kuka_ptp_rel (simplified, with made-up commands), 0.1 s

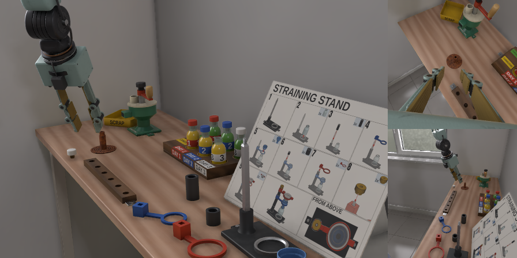R joints -49 58 103 3 -7 -3, 639 686 109, 30 32 -90, 75 -66 1, 55. Torso joints 260. Base. Camera 230 -920 554, 41 87 -28, 90 -43 -5

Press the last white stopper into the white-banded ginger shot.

PTP_REL {A1 -1.07, A2 0.46, A3 0.03, A4 1.62, A5 -0.32, A6 -1.44}
